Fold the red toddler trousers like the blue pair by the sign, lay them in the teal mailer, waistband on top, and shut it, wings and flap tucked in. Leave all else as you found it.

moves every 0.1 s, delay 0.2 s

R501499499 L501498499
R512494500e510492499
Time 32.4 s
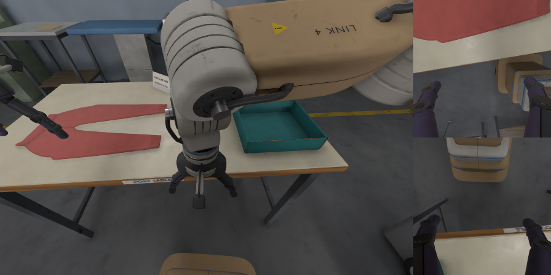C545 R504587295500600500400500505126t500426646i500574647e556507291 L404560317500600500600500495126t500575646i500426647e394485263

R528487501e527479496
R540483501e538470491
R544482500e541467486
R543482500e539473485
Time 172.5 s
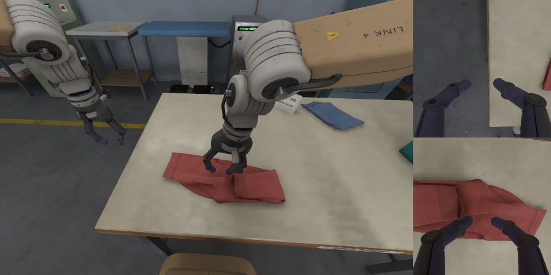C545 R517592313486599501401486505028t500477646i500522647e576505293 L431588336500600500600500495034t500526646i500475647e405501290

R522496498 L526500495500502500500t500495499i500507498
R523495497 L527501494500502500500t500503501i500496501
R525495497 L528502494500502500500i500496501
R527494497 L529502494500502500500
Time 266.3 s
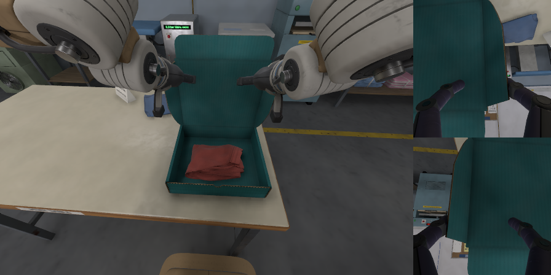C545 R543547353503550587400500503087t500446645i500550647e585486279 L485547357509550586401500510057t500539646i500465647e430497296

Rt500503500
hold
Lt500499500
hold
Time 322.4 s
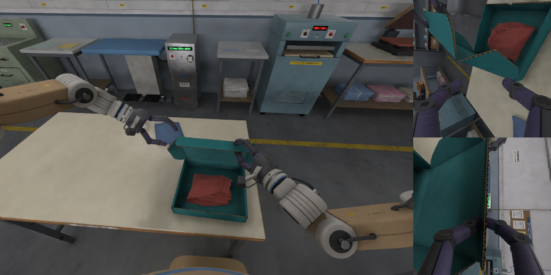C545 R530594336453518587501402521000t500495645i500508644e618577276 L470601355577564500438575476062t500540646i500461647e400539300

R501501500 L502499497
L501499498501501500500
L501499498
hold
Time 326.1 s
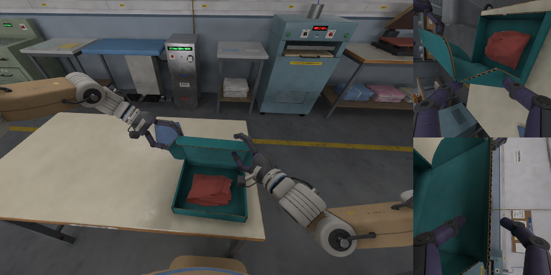C545 R530594337454519587501402522059t500464646i500539646e618577276 L475602350574566492434573482062t500540646i500461647e403537302

Rt500499500
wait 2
R503496498499498499500
R506494498499497498500
R507493497498495497500
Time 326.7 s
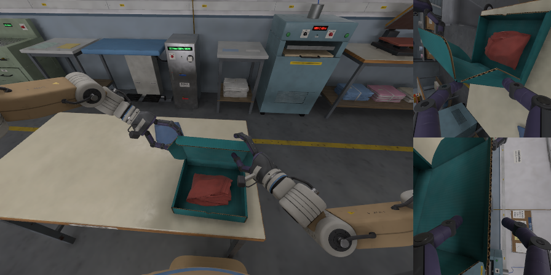C545 R530594336453519586501402522061t500461646i500539646e618577276 L475602350574566492434573482062t500540646i500461647e403537302

R508493497498495497500
R509493497498495497500
R509492496498494496500
R509492497497493496500
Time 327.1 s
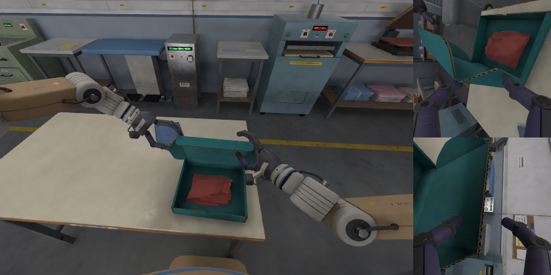C545 R533592336449523583495403524061t500461646i500539646e624568276 L475602350574566492434573482062t500540646i500461647e403537302

R510493497497493496500e517463497
R511494497497493495500
R511494497497493495500
R510494497496492494500
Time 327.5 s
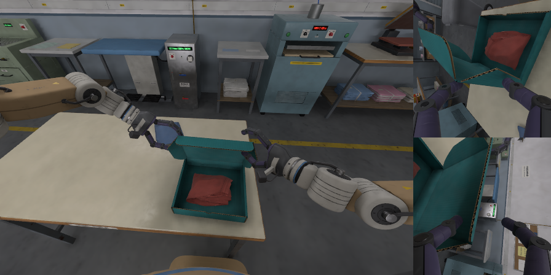C545 R537589335443529577487404526061t500461646i500539646e632555274 L475602350574566492434573482062t500540646i500461647e403537302

R510495497496492494500
R510497498496492495500
R510498498495492496500
R511498499494492498500
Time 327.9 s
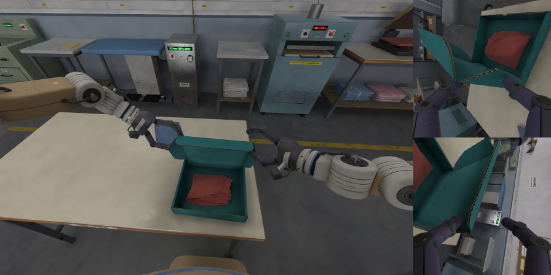C545 R542588334438537569477407529061t500461646i500539646e637544270 L475602350574566492434573482062t500540646i500461647e403537302

R510499500493493500500
R511501501492493501500
R511502502492493501500
R511502503492493501500
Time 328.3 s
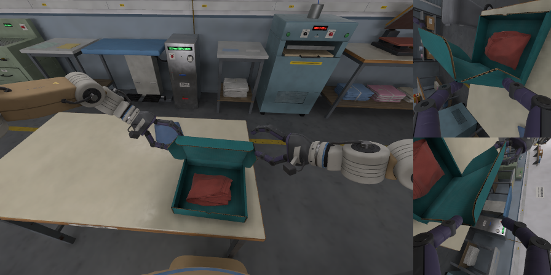C545 R546588334432544559472410534061t500461646i500539646e640538266 L475602350574566492434573482062t500540646i500461647e403537302

R510502503492493501500
R508503504492494501500
R506504504493494501500
R504505504493493501500
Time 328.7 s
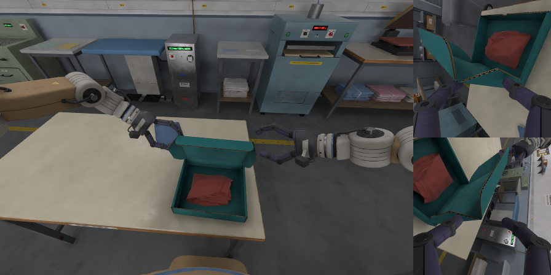C545 R551590336426549546470414542061t500461646i500539646e640536265 L475602350574566492433573482062t500540646i500461647e403537302

R503505504494493501500
R500507503495493500500
R498509503497493499500
R496510503498493499500
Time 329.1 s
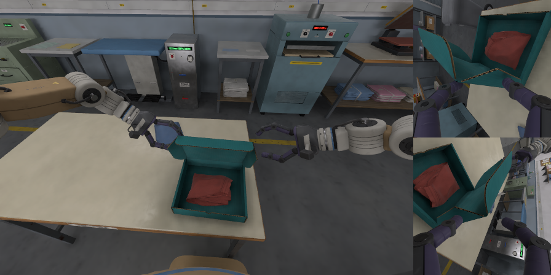C545 R552592338421551534467418547061t500461646i500539646e638535268 L475602350574566492433573482062t500540646i500461647e403537302

R495511503498493499500
R494512503498493499500
R493513503498494499500
R493511503499495499500e486502517
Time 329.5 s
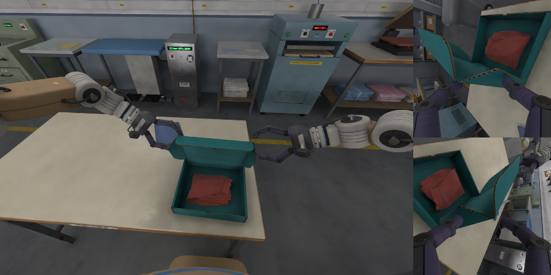C545 R551597339419553524461420546061t500461646i500539646e635536274 L475602350574566492433573482062t500540646i500461647e403537302

R494509502499496499500
R496504501
hold
R500499498500500500500
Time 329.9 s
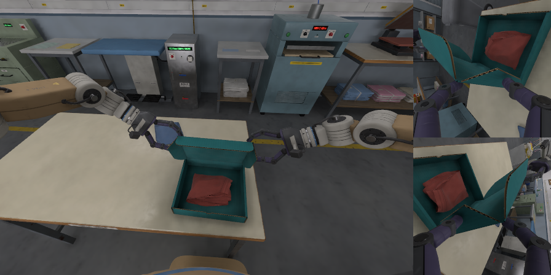C545 R548603340418555516457422545061t500461646i500539646e629538280 L475602350574566492433573482062t500540646i500461647e403537301

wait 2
R498499499500500499500 L501499498498498498500
R496499499500499499500 L502500497497496495500
R494498499 L502500497497496495500
R494498499500501501500 L502499497497497496500
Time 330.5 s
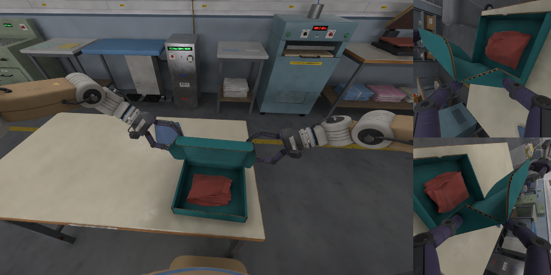C545 R548603340418555516456422545061t500461646i500539646e629538281 L475602350575566492434573481062t500540646i500461647e403537301

R494499499 L503499497498497497500
R495499498500501501500 L504500496498497497500
R494499498501501501500t500501500 L505500495498496496500t500499501
R494499498 L505501495498496495500
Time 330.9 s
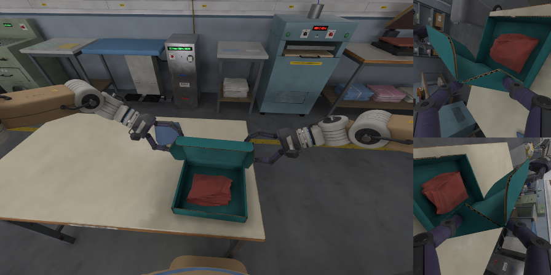C545 R546603340418555516457422545062t500460646i500539646e628538281 L476603350579561494440576475062t500540646i500461647e401541300

R493499498502500501500 L505500495499496495500
R493500497 L506501493500497496500t500498500
R493501495503499500500i500500501 L506501492501498497500
R493501494504499499500 L506502492502498497500
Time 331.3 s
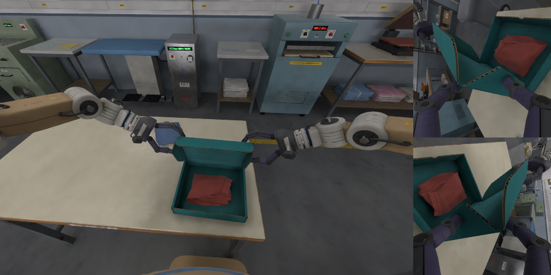C545 R544604340418554518458421544062t500460646i500539646e628539282 L478603348583556497446578470062t500540647i500461647e398545298

R493501494505499498500 L506502491503499498500
R493501493505499498500t500501500 L505502491504499498500
R494502493505499498500i500499500 L505501491504500499500t500498500
R495502493505499498500t500502500 L505501492505500499500t500497499
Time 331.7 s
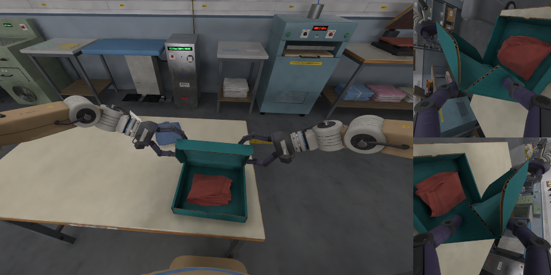C545 R541604338418554519456420540062t500461646i500539647e628540282 L481605346585553500449581470062t500540646i500461647e395548296

R496502493504499499500 L504502492505500499500
R496502493504499499500 L503502492504501499500
R497502494504499499500 L502501493503501499500
R498501495i500499499 L502501494503500500500
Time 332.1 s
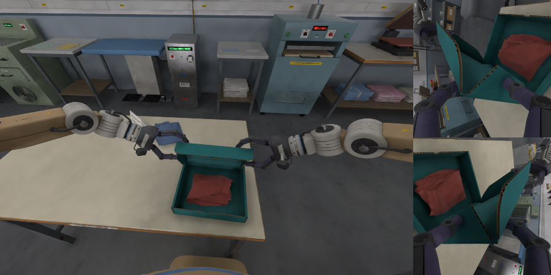C545 R539606336419555522453418534061t500461646i500539647e628540281 L482606343585552504450583476062t500540646i500461647e392549294

R499501495502500500500 L501501496i500499500
L501500496502500499500
hold
Ri500499500
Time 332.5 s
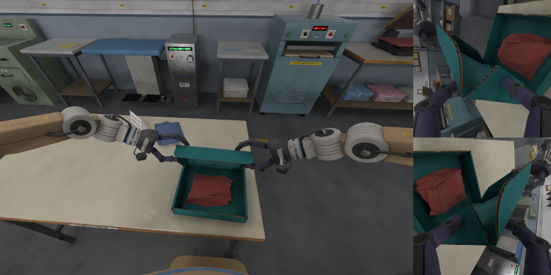C545 R539607335420555523452418530061t500461646i500539646e629540280 L483607341585552505450584479062t500540646i500461647e391550292

Lt500497500i500500499
Rt500501500
R500500498501500501500 Lt500496501
R499501496502500500500 L501500496501500500500i500501500
R499502493503500500500 L500502494503500500500
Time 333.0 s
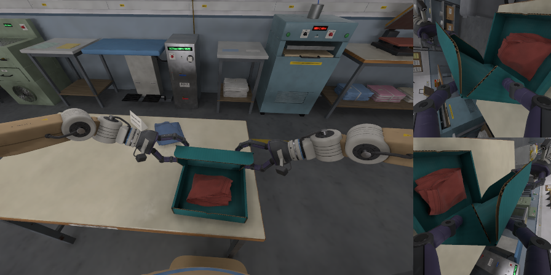C545 R539607334420555524452417530061t500461646i500539646e629541280 L482607341585552506450584480063t500540646i500460646e390551292

R499503492504500500500 L500503492505500499500t500497500
R499504491505500500500i500499501 L500504491505500499500
R498505490506500499500 L500505490505501499500
R498506490506500499500e502503498 L500505489506501499500
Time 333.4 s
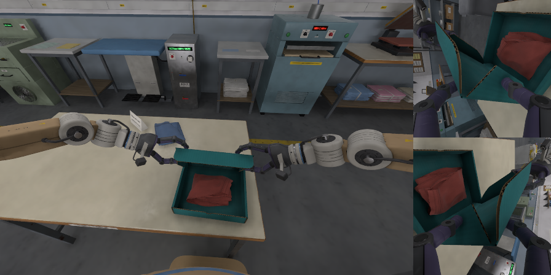C545 R538608332420554526452416526061t500461646i500539646e630542279 L482608339585551508450585484062t500539647i500460646e389551290

R498507489507500500500e501506498 L500506489507500499500i500502500
R498507489507500500500i500498500 L499507489507500498500t500498499
R498508489508500499500 L500507489507500498500
R498509488508499499500 L500509488508500499500i500502501
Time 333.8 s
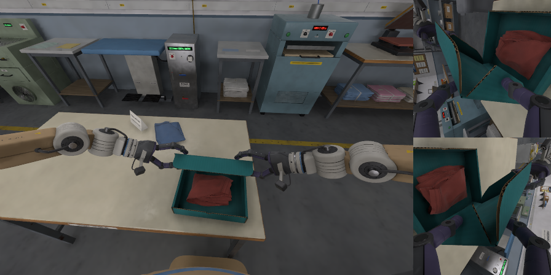C545 R538611329421552531451415518061t500461646i500539647e632543277 L482611335586550513451587491062t500539646i500461646e386553287

R499509488508499500500 L499509488508500499500t500498500
R499510489508500500500 L499509489508500499500
R498510489508500499500 L499510489508500498500
R498510489508500499500 L500510489508500498500t500498500
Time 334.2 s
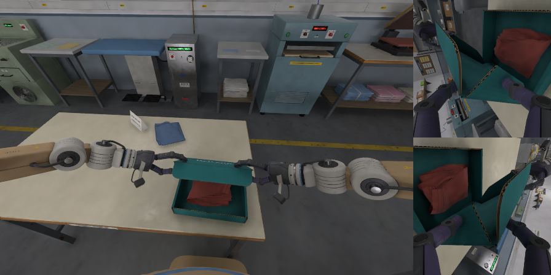C545 R537615325421549536450414508061t500461646i500539647e633548275 L481615331587547518452588501062t500539646i500461647e383556283

R499511489509500499500i500498499 L500511489509500499500
R499512489509500499500 L500511489509500499500i500502499
R499512490509500499500e500520492 L500512490509500499500
R499511490509500499500t500501501i500497500e500521491 L500512490508500498500
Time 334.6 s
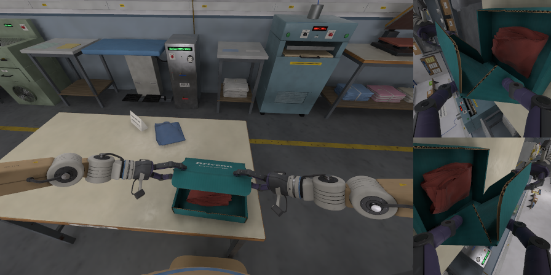C545 R537619321422547541449414500061t500461646i500539647e634553273 L481619328587544522454588510062t500539646i500461647e382560280

R500512490508500500500i500497500e499519492 L499512490508500498500e501509496
R500512491508500500500e497516495 L499512491509500499500i500501500
R500512492509500499500t500501500 L499512492509501499500
R501512492509500499500 L499512492508500499500
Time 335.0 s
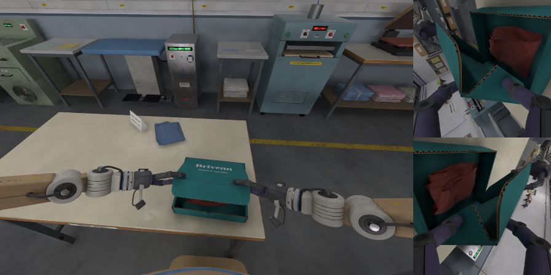C545 R537624317422542547447416488061t500461647i500539647e634561270 L480625324588538528455587522061t500540646i500462647e381564277

R501512492508500500500 L499512493508500498500
R501512493508500500500i500497500 L499512494507500498500
R501512493508500499500 L500511494507500499500
R501511494507500499500 L500511494507500499500t500498501
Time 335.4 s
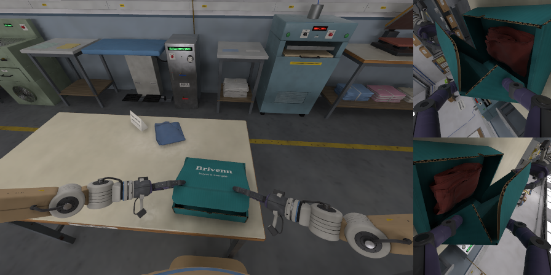C545 R537630314423537552447418479061t500461647i500539647e632567267 L480630321589534532457584532062t500539646i500461647e382568275

R501510495506500499500t500501499 L500510494507500499500
R500510495506500499500 L499510495507500499500
R500509495506500499500 L500509496506500499500
R500508496506500500500 L500508496505500499500
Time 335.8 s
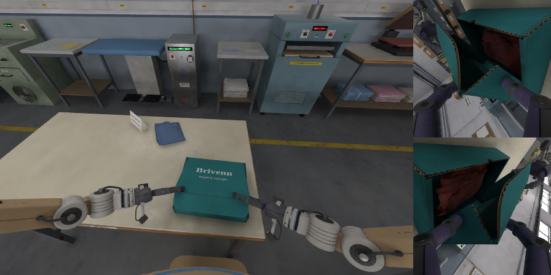C545 R537635313423533555445422471062t500460646i500539647e631573265 L479635319589529535458581540061t500539647i500461647e383573273

R500507497505500500500t500502500i500496500 L500507497505500500500t500499499
R500506497505500500500 L500506497504500500500
Rt500503500i500496499 L501503498
L501500498501500499500
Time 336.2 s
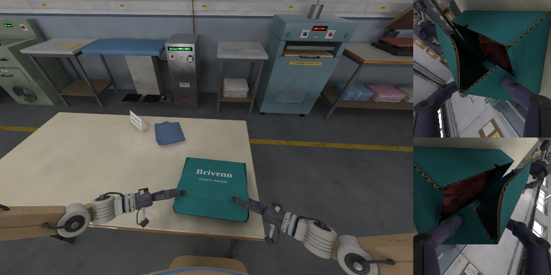C545 R537638311424529558445424465062t500460646i500539647e628577264 L479638319589526537458578546061t500539646i500461647e385576272

R500499499
hold
Rt500504500i500497500
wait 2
R499500499
Li500501499
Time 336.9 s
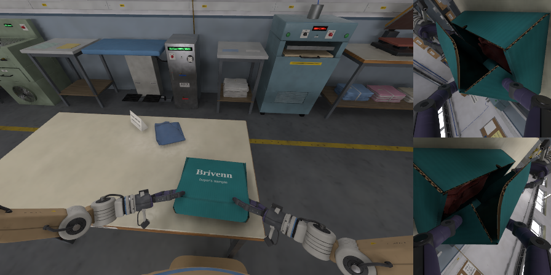C545 R538639311424528558445425464061t500461646i500538646e628579263 L479639318589525538458578547062t500540646i500461647e386578271

hold
R500499499
Li500499500
hold
R501498499499500499500
R505497498496501499500 L499499500t500498500
R508496498493501499500 L498499500
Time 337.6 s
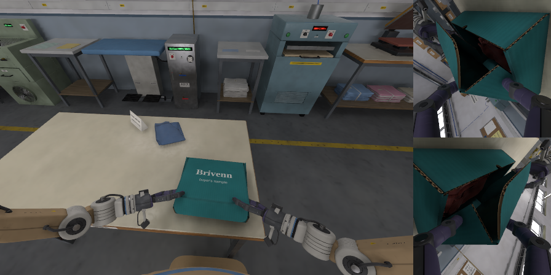C545 R538639311424528558445425464061t500461646i500539646e627579263 L479639318589525537458578547062t500540646i500461646e386578271

R510495497492501498500 L497499500
R510495497492501498500 L497499499t500501500i500501501
R510495496492501498500i500499500 L497499499
R509495497491501498500t500501500i500502500e511485496 L497499499
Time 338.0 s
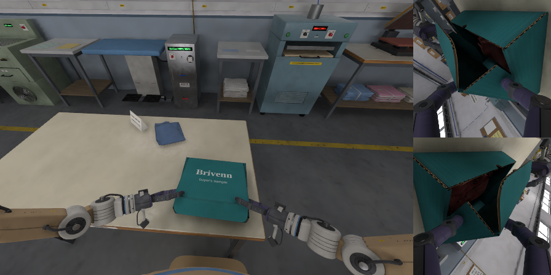C545 R540638311425534557443423471058t500462646i500537646e631574263 L478639318589525537459578547061t500538646i500460646e385578271

R508495497490501498500t500499500 L497499499
R507494497489501498500t500498500i500503500 Li500503500
R504495497488501499500 L499499500
R501495498488502500500t500498500
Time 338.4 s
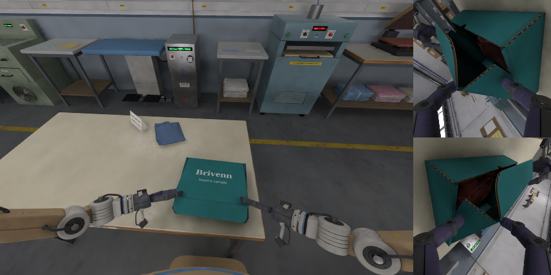C545 R544637310427544553440422483057t500464646i500537646e635569261 L477639318589525537459578547063t500539646i500460647e385577271

R500495498487502501500
R499495497487502501500 Li500503499
R499495497487502501500 Li500504499
R500495497486503502500
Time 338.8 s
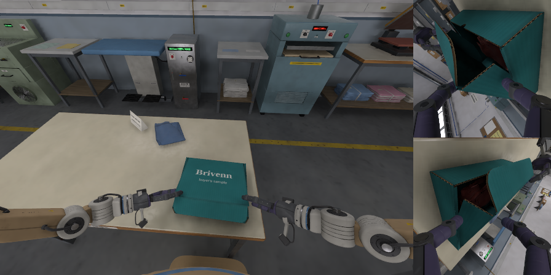C545 R545636309429553546440420498060t500461646i500538646e637563262 L477639319589525537459578547063t500539646i500460647e385577271

R499494496486503502500
R499494495485502502500
R499495495485502501500
R499495496485503502500
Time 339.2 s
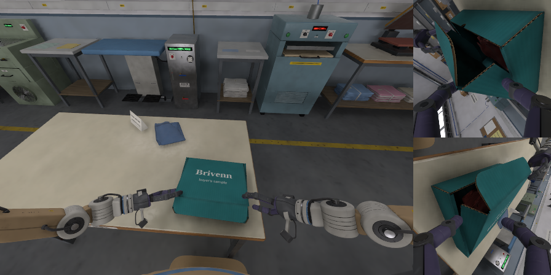C545 R545634307429559538442420517061t500461646i500538646e638559264 L477639319589525537459578547062t500539646i500461647e385577271

R498494496485503502500
R499495495485503502500e497490510
R499495495485502502500
R499496495485502502500
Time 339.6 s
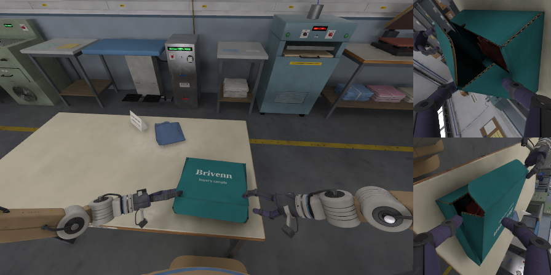C545 R545633305429565527446424536061t500461646i500538646e637556267 L477639319589525537459578547062t500539646i500461647e385577271

R499496495485503502500
R499496496484503502500
R499497496484503502500
R499497496484503502500
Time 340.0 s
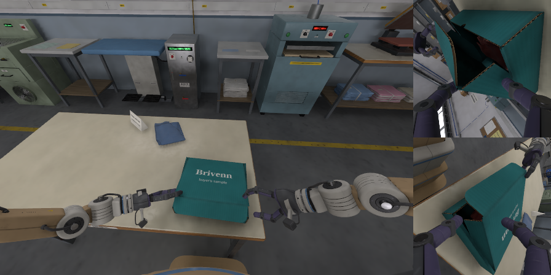C545 R545631303428567516450433554061t500461646i500538646e636552270 L477639319589525537459578547061t500539646i500461646e385577271

R499497496485503502500
R499498497487504502500
R499500497489507503500
R497500497491511503500
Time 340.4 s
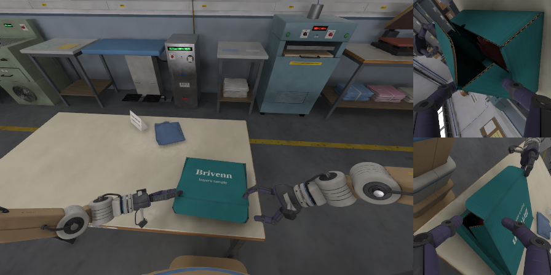C545 R544630302426567504454446571061t500461646i500538646e635551272 L477639319589525537459578547061t500539646i500461646e385577271

R495499497492513504500
R493499497493513504500 Li500503500
R492499498493513504500
R490499499493512504500e499506499
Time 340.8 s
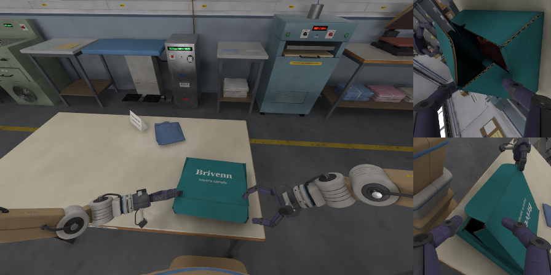C545 R543630301424564504467456583061t500461646i500538646e635553271 L477639319589525537459578547061t500539646i500461646e385577271

R489499499494512503500e497506501
R487500499494512503500
R486500499494511503500
R486499500494511504500
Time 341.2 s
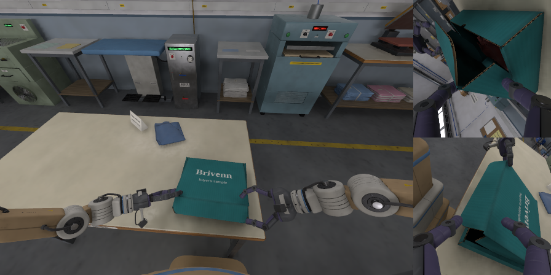C545 R539631301422561512485463592061t500461646i500538646e635556270 L477639319589525537459578547061t500539646i500461647e385577271

R486499501495511503500
R484500501495509503500 Li500502500
R480500502496506502500
R476501504498504501500
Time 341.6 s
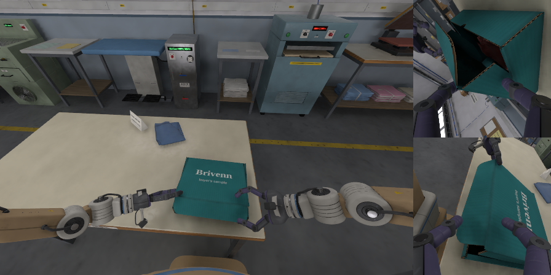C545 R533631301422559519502471596061t500461646i500538646e633561270 L477639319589525537459578547061t500539646i500461647e385577271

R472501506499503501500
R471502505499502501500e477510519
R472502505498502501500
R475504505
